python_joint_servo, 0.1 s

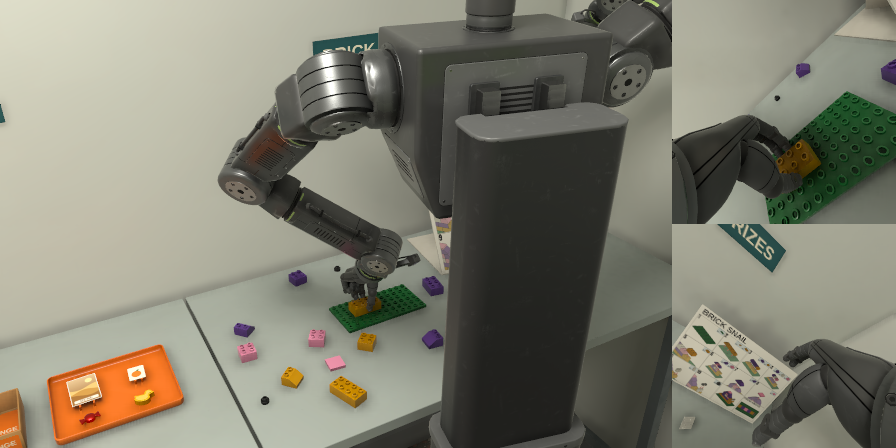R joints 13 131 -23 130 96 -28 37, 408 -376 462, 0 0 -100, 100 0 0, 81, tips 13 -11 103, 20 89 104, 5 90 105, -9 34 56, -18 32 50. L joints 53 25 -125 101 4 -79 132, 345 96 30, 0 -1 -100, -97 -24 0, 26, tips 13 -19 104, 20 -57 105, 5 -57 105, -8 -35 47, -18 -35 43. Torso joints 912. Base. Camera -761 405 817, 86 -20 -46, -24 -97 -3
right.servo_j([0.225, 2.290, -0.408, 2.270, 1.667, -0.489, 0.647])
right.gripper.move(0.081)
right.move_thumb(0.013, -0.011, 0.103)
right.move_index(0.020, 0.089, 0.104)
right.move_middle(0.005, 0.090, 0.105)
right.move_ring(-0.009, 0.034, 0.056)
right.move_little(-0.018, 0.032, 0.050)
left.servo_j([0.921, 0.429, -2.186, 1.770, 0.072, -1.375, 2.303])
left.gripper.move(0.026)
left.move_thumb(0.013, -0.019, 0.104)
left.move_index(0.020, -0.057, 0.105)
left.move_middle(0.005, -0.057, 0.105)
left.move_ring(-0.008, -0.035, 0.047)
left.move_little(-0.018, -0.035, 0.043)
torso.move(0.912)
base.move(0.000, 0.000, 0.000)

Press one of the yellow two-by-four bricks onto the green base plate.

right.servo_j([0.223, 2.291, -0.405, 2.270, 1.668, -0.491, 0.647])
right.move_thumb(0.013, -0.010, 0.103)
left.servo_j([0.899, 0.419, -2.189, 1.728, 0.059, -1.353, 2.312])
left.gripper.move(0.010)
left.move_thumb(0.016, -0.049, 0.092)
left.move_index(0.018, -0.040, 0.100)
left.move_middle(0.004, -0.042, 0.099)
